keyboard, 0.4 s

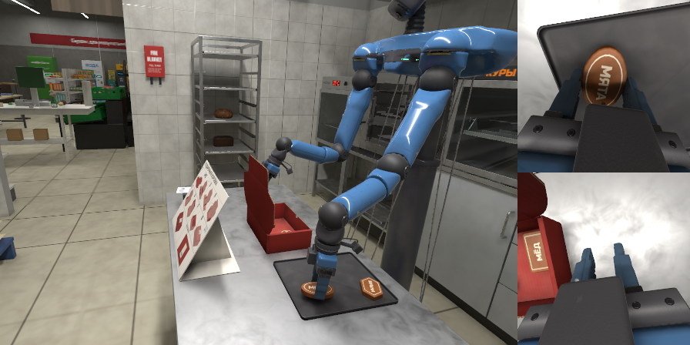R 23 477 1304, -46 87 -15, -30 0 95, 28. L 191 558 719, -7 100 0, 6 0 100, 57. Base. Camera 1398, 1 30 95, 100 -4 0

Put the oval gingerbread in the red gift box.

L> a11 r68 w39 q5 x5
